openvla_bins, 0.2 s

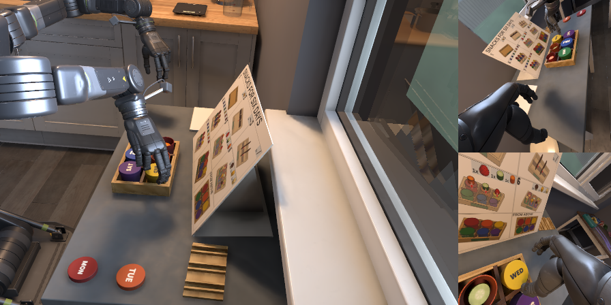R -189 42 902, -10 82 57, 62 50 -60, 70, tips 15 4 124, 24 89 125, 6 89 125, -10 41 63, -22 39 55. L -256 -268 1234, -8 82 56, -68 -45 57, 64, tips 15 -7 124, 24 -86 125, 6 -86 125, -10 -40 66, -21 -39 59. Base. Camera 641, 8 -82 -56

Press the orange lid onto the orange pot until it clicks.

127 150 103 131 105 113 186 128 128 128 128 128 128 128 128 128 128 128 128 129 128 129 128 128 128 128 128 128 171 128 128 128 128 128 128 128 128 128 128 128 128 128 128 128 128 128 128
